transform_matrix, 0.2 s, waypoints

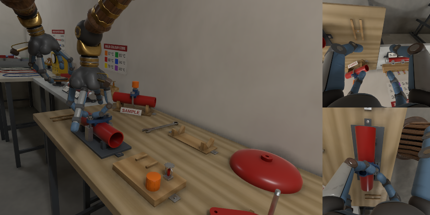R 494 42 983, 0 0 -100, -75 67 0, 13, tips 0 -16 163, 146 0 157, 0 16 163, -145 0 158. L 500 406 1087, 39 15 -91, -70 69 -19, 110, tips 0 65 179, 64 0 179, 0 -65 179, -65 0 178. Base. Camera 199 -593 1238, 69 67 -29, 71 -69 9
right matrix: -0.665 -0.747 0.000 0.494 -0.747 0.665 -0.003 0.042 0.003 -0.002 -1.000 0.983; gripper: 0.013; thumb: 0.000 -0.016 0.163; index: 0.146 0.000 0.157; middle: 0.000 0.016 0.163; ring: -0.145 0.000 0.158
left matrix: -0.595 -0.701 0.393 0.500 -0.711 0.687 0.149 0.406 -0.374 -0.191 -0.908 1.087; gripper: 0.110; thumb: 0.000 0.065 0.179; index: 0.064 0.000 0.179; middle: 0.000 -0.065 0.179; ring: -0.065 0.000 0.178
base: 0.000 0.000 0.000

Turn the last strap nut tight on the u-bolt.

right matrix: -0.677 -0.736 -0.001 0.494 -0.736 0.677 -0.003 0.042 0.003 -0.001 -1.000 0.983; gripper: 0.000; thumb: 0.000 -0.013 0.160; index: 0.140 0.000 0.162; middle: 0.001 0.011 0.159; ring: -0.140 0.000 0.162
left matrix: -0.595 -0.701 0.393 0.500 -0.711 0.687 0.150 0.406 -0.375 -0.190 -0.907 1.087; thumb: 0.000 0.064 0.179; index: 0.065 0.000 0.179; ring: -0.065 0.000 0.179
